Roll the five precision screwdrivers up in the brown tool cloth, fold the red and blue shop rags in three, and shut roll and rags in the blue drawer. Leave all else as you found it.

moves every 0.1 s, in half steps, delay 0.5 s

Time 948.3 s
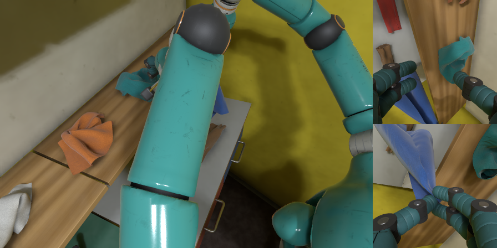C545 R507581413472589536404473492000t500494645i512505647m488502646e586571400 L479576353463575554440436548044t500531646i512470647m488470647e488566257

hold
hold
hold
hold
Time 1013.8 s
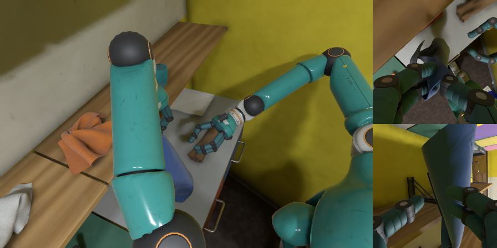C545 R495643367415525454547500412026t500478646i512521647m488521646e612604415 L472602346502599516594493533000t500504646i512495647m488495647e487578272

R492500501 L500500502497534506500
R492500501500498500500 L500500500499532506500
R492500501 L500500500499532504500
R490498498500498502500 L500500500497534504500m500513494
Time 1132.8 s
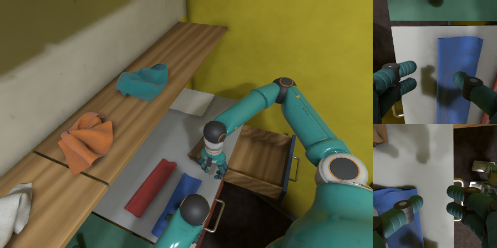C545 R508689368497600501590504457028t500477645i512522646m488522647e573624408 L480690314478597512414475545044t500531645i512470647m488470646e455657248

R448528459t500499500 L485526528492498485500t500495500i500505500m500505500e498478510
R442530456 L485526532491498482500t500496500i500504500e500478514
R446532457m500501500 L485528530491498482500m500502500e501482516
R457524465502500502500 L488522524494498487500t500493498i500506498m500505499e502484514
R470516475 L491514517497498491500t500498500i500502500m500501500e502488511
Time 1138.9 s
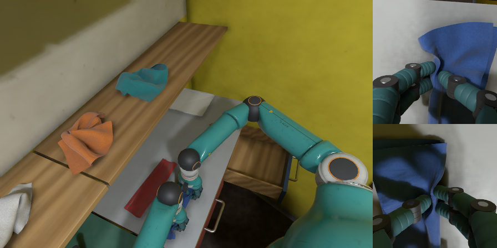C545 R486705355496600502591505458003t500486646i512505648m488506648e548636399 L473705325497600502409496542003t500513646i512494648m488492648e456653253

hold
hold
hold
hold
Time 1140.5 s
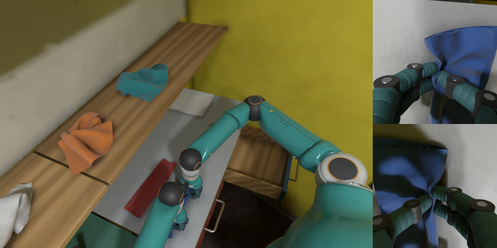C545 R486705355492600504591508458000t500488645i512504647m488504646e549636399 L473705326493600504409492542000t500510646i512496646m488493647e456653252

R506478501509496522500 L510478500509496522500e500472512
R506478501509498522500 L510478500509496522500e501456516
R506482501507498517500 L509480497507496517500e502460514
R504488501506498511500 L506488499506498511500e502472511
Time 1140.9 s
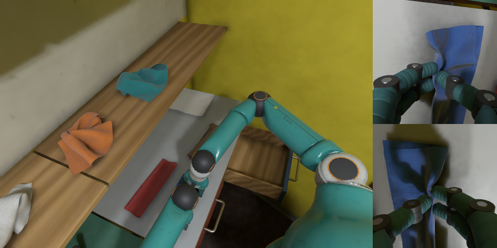C545 R488700355476597511588526461000t500488645i512504647m488503646e554632401 L474700325477597510412475539000t500510646i512496646m488493647e455649253

R502494500503498507500m500493497 L502494498
R500498500 L500498500500500502500
hold
hold
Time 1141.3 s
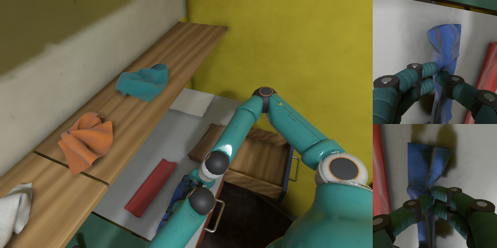C545 R488694355460590516584543465000t500488645i512504647m488503646e558630403 L476695325461591516416458534000t500510646i512496646m488494647e456644255

R500502500
hold
R500502500
hold
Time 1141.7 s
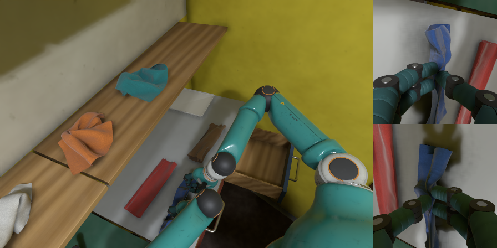C545 R489692355455588518581548468000t500488645i512504647m488503646e560630404 L477693325456588518418453532000t500510646i512496646m488494647e456640256

R500502500
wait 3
R509494506500502498500 L507492505498502498500
R518486511499504496500 L515486510499502496500
R528478517497504493500 L523478518497504493500
R535476522497504491500 L528478525497504493500e512472528
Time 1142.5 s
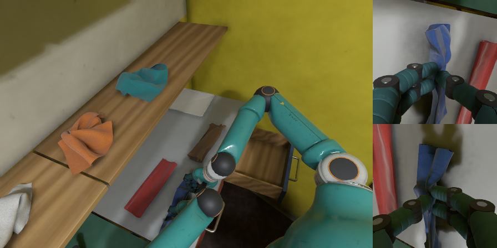C545 R489693355455588518581548468000t500488645i512504647m488503646e559630404 L477693325456588517418453533000t500510646i512496646m488494647e456640257

R538482530497504493500 L533482532497504493500e517462535
R537492534497502493500 L535490534497502493500e520474540
R537496536497502495500 L535496536499502496500e522490540
R535496534499502496500 L533498536499502496500
R528496529499502496500 L526496528
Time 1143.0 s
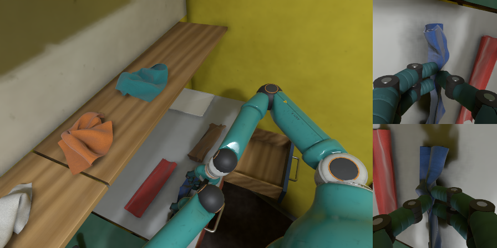C545 R492690357458589518582546466000t500488645i512504647m488503646e563628405 L480690327459590517417456535000t500510646i512496646m488494647e457639259

R519500519 L519498519498502498500
R511498510 L509498509
hold
R500500500
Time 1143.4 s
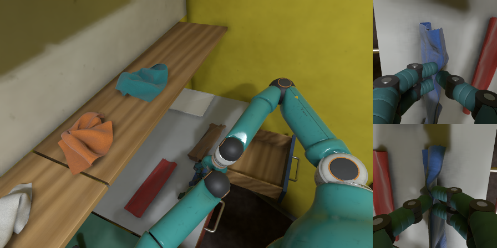C545 R500688364463591516583541463000t500488645i512504647m488503646e574625408 L487688334463592516416460537000t500510646i512496646m488494647e461633267

hold
hold
hold
hold
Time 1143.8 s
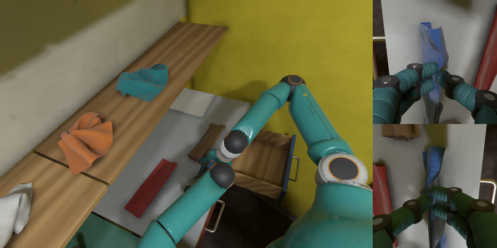C545 R505687369464592516584539462000t500488645i512504647m488503646e581623409 L491687339465592516416462539000t500510646i512496646m488494647e464633272

R500498500
hold
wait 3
Le498516500
Le500542502
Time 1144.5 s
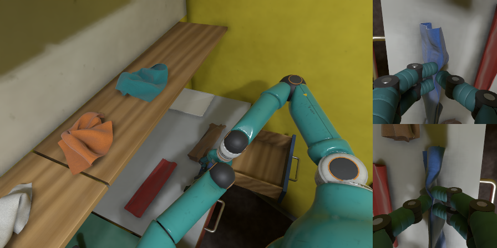C545 R505687369464592516584539462000t500488645i512504647m488503646e581623409 L491687339465592516416461539000t500510646i512496646m488494647e464633272

Le504562503
Le508566503
Le511566506
L500502500500498500500e509552506
hold
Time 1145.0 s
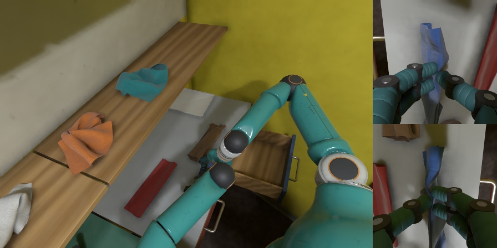C545 R505687369464592516584539462000t500488645i512504647m488503646e581623409 L491687339465592516416461539000t500510646i512496646m488494647e464634272

hold
hold
hold
hold
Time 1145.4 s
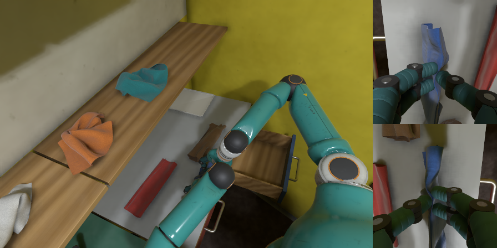C545 R505687369464592516584539462000t500488645i512504647m488503646e581623409 L491687339465592516416462539000t500510646i512496646m488494647e465648273

hold
R502490500 L502490500
R506482503 L504482501e498478502
L504486501
R502496500
hold
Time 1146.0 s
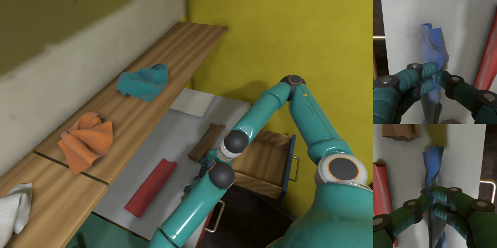C545 R505687369464592516584539462000t500488645i512504647m488503646e581623409 L491687339465592516416462538000t500510646i512496646m488494647e466651274

L500500500
hold
hold
B501500497
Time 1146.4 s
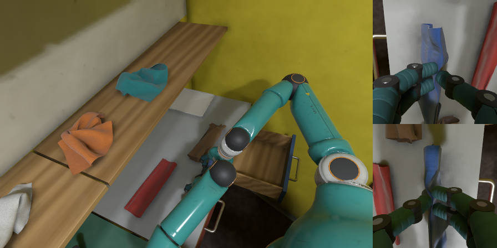C545 R506685369464592516584539462000t500488645i512504647m488503646e582622409 L492684339465592516416461538000t500510646i512496646m488494647e466647274

B504502489
B508504477
B511505465
B515506454
B518508444
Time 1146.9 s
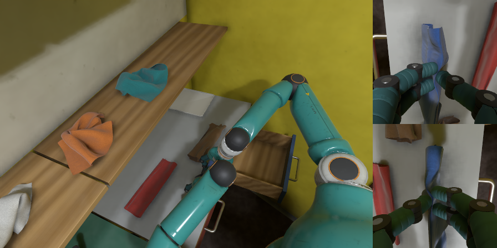C545 R506685369464592516584539462000t500488645i512504647m488503646e582622409 L492685339465592516416462538000t500510646i512496646m488494647e466648274

B521509436
B523509431
B525510426
Rt500511496 B526510422
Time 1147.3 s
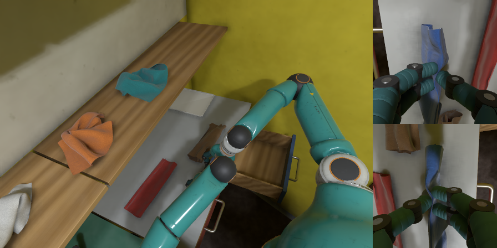C545 R509684373465592518581539457000t500488645i512504647m488503646e588622408 L493684345466592518418462543000t500510646i512496646m488494647e463648282

B526510421
B526510422
B525510424
B523510428
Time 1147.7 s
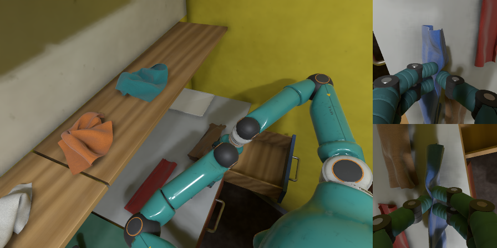C545 R520684386469592524572539443000t500488645i512504647m488503646e604622406 L499684360470592524428462557000t500510646i512496646m488494647e458648304

B522509432
B519508441
B517507449
B513506460
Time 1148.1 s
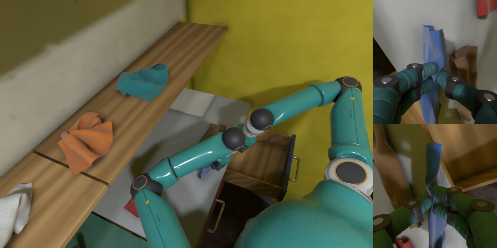C545 R537685399476592531557539428000t500488645i512504647m488503646e623622399 L511685379476592530443462573000t500510646i512496646m488494647e458648333

B510505470
B506503482
B502501492
hold
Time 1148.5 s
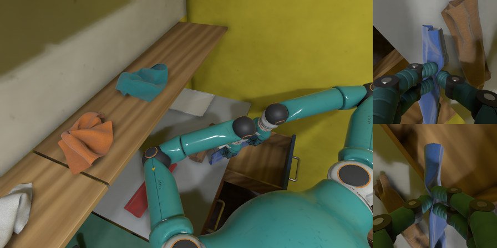C545 R554685406482592535541539418000t500488645i512504647m488503646e638622389 L524685392483592534459462583000t500510646i512496646m488494647e464648358

hold
hold
hold
hold
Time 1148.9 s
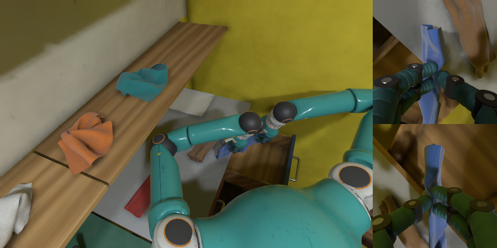C545 R562685409486592537533539414000t500488645i512504647m488503646e645622383 L531685397486592536467462586000t500510646i512496646m488494647e467648369

hold
hold
hold
hold
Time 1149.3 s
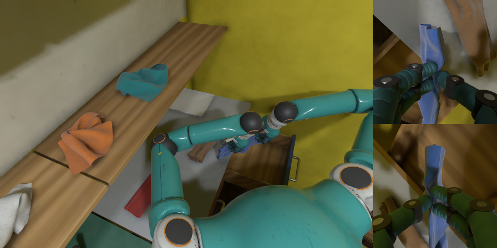C545 R562684408486592537533539414000t500488645i512504647m488503646e645622383 L532684397486592536467462586000t500510646i512496646m488494647e468648369

hold
hold
hold
hold
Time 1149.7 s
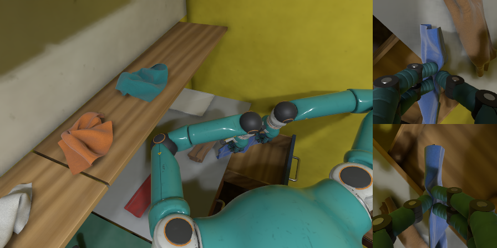C545 R562685408486592537533539414000t500488645i512504647m488503646e645622383 L532685397486592536467462586000t500510646i512496646m488494647e468648369

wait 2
R505500507500494500500 L508500501500494500500
R508502515500488500500 L516502503502488500500e519484505
R513502522502482500500 L524504504502482500500e529470507
R516504527502478502500 L528504504502478500500e537464508
R517502531502476502500 L532502505502476500500e543464507
R515504531502474502500 L530504505502474500500e544466503
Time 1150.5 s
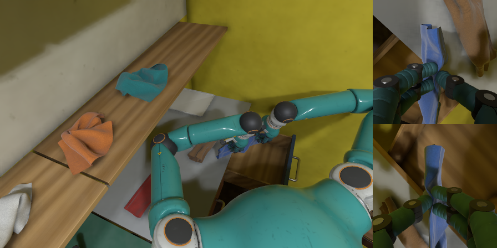C545 R562685409486592537533539414000t500488645i512504647m488503646e645622383 L532685397486592536467462586000t500510646i512496646m488494647e468648369

R513504530502474500500 L529504507502474500500e546466501
R513506530502474500500 L529506507502476500500e549468500
R512510528502476502500 L529510507502476502500e551472498
R511506530502476502500 L531506509502476502500e551470496
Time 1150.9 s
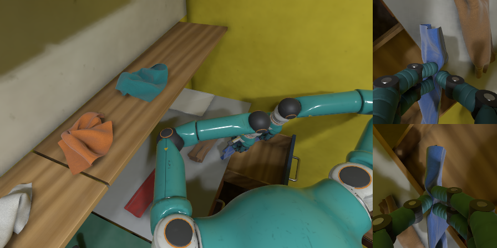C545 R565685414480592535544540420000t500488645i512504647m488503646e649622379 L537685398480592535455460580000t500510645i512496646m488494647e474642370

R511510530502476502500 L531510509502476500500e554474494
R509510530502474502500 L531510509502476500500e552478492
R506512525504474503500 L527512508504476503500e550482490
R500516522503476505500m500493497 L523518506504476503500e553484488
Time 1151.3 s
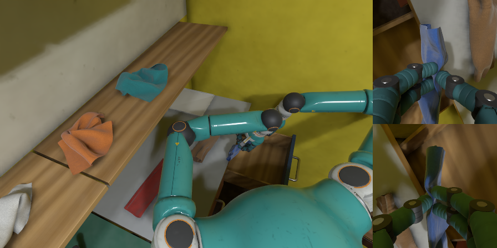C545 R568686420473591532559541430000t500488645i512504647m488503646e652622376 L543686399473591532441459570000t500510645i512496646m488494647e483636371

R497518518503476505500 L520518503503476505500e549488485
R494520515503476505500 L516520501503476505500e545502487
R494520511503482505500i500493497 L511520498501482504500e534512491
R494512509503488505500 L508510499502488502500
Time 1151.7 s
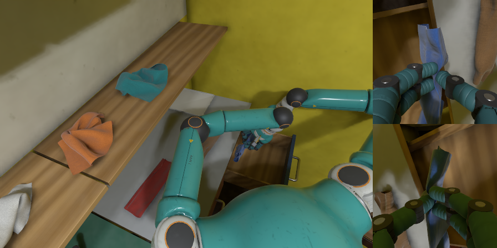C545 R570688426467590527570543443000t500490645i512501646m488503646e654623374 L549689401466590527430457557000t500510645i512496646m488494647e495630370

Rt500509496 L504504501502494500500
R500502500500498500500m500492497
R500500500
hold
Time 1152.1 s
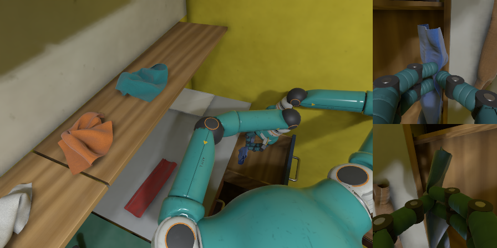C545 R569693430459589523577547456000t500490645i512501646m488503646e654625375 L553693401459588523423453543000t500510645i512496646m488494647e506628367

hold
hold
hold
R500500498
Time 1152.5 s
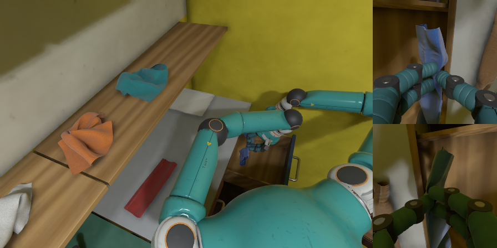C545 R569694431457588522578548460000t500490645i512501646m488503646e653626376 L554694401457588522422452540000t500510645i512496646m488494647e509629366

hold
hold
R500500500
hold
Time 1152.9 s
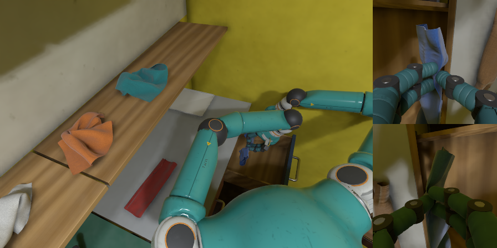C545 R569694431457588522578548460000t500490645i512501646m488502646e653627376 L554694401457588522422452540000t500510645i512496646m488494647e509629366

R498508500502498502500 L500510500502500502500
R496524501503498505500 L498526502503498507500
R494536501503498507500 L498536502503498507500
R494538501503498509500 L496538501503498507500
R494538501505498509500 L496540501505498509500
R494540501505498509500 L496540501505498509500
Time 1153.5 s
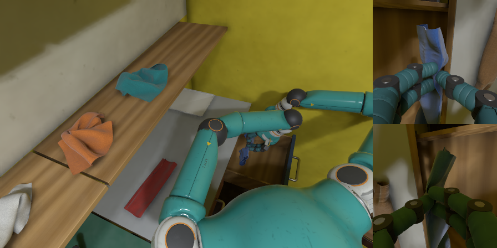C545 R569694431457588522578548460000t500490645i512501646m488502646e653626376 L554694401457588522422452540000t500510645i512496646m488494647e509629366

R491538503505498509500 L493538503505498509500
R487534508505500509500 L487534506505498509500
R482530509505500509500 L485530508505498509500
R480530509504498511500 L482528509505500509500
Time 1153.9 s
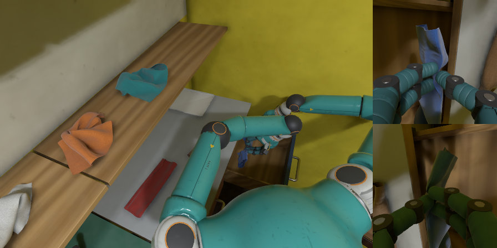C545 R567700431453585523576552462000t500490645i512501646m488502646e654629376 L553700402453585523423448538000t500509645i512496646m488494647e511633366

R480530509504498511500 L483530507505500509500
R480530509505498509500 L483530507504498511500
R487530508505500507500 L487532506
R493534503e491516509 L493534503501500504500
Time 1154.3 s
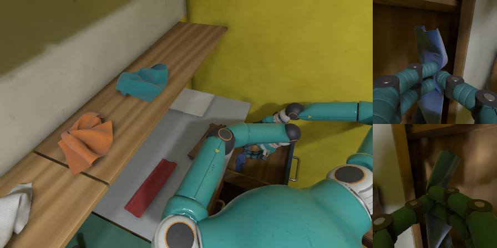C545 R565708432447581525573558465000t500490645i512501646m488502646e653634377 L551708403447581525427441535000t500509645i512496646m488494647e515639364

R504534499500500500500e493508507 L504534499500500500500
R513530494497500495500e498506502 L515532492499500494500
R520528491495500491500 L522528491497500491500
R522526489497500491500 L522526491495500491500
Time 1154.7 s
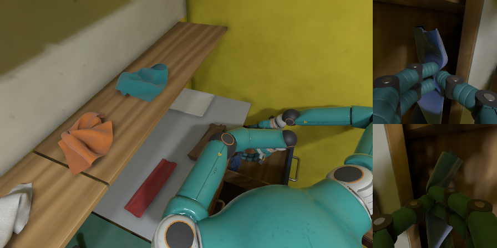C545 R561714434441576527569564468000t500490645i512501646m488502646e651639379 L547714404441576527431435532000t500509645i512496646m488494647e516643363

R522528489496500489500 L522528489496500489500
R522524491494500487500 L520522491496500487500
R517520493494500487500 L517520493494500487500
R515520492494500487500 L515520492492500487500
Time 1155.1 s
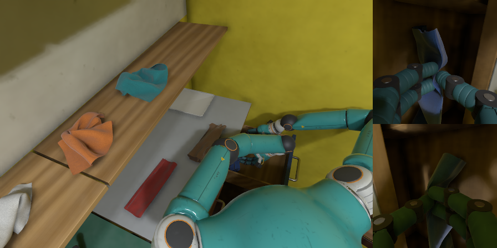C545 R561721433441576527569565468000t500490645i512501646m488502646e650642380 L548722404441576527431435532000t500509645i512496646m488494647e519648361

R515520492492500487500 L515522492492500485500
R517522493492500485500 L515522492494500485500
R513516494496500489500 L513516494496500489500
hold
